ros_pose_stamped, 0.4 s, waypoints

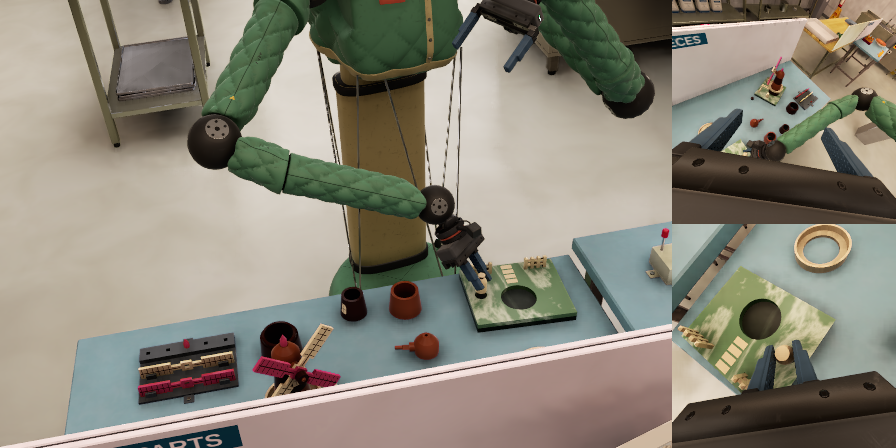R 747 -50 67, 48 36 -80, 60 -80 0, 24. L 682 -36 597, 35 -74 -57, -85 -50 13, 110. Base. Camera 1935 -626 1269, -77 16 -61, 27 96 -8
right_pose: {position: {x: 0.7471, y: -0.0498, z: 0.0670}, orientation: {x: -0.902, y: -0.298, z: -0.297, w: 0.099}}
right_gripper: {position: 0.0240}
left_pose: {position: {x: 0.6821, y: -0.0363, z: 0.5966}, orientation: {x: 0.785, y: -0.413, z: 0.368, w: 0.278}}
left_gripper: {position: 0.1100}
base: {forward: 0.0000, left: 0.0000, turn_left: 0.000}

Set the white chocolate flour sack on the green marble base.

right_pose: {position: {x: 0.7484, y: -0.0503, z: 0.0620}, orientation: {x: -0.902, y: -0.298, z: -0.297, w: 0.099}}
right_gripper: {position: 0.0206}
left_pose: {position: {x: 0.6822, y: -0.0363, z: 0.5966}, orientation: {x: 0.785, y: -0.413, z: 0.368, w: 0.278}}
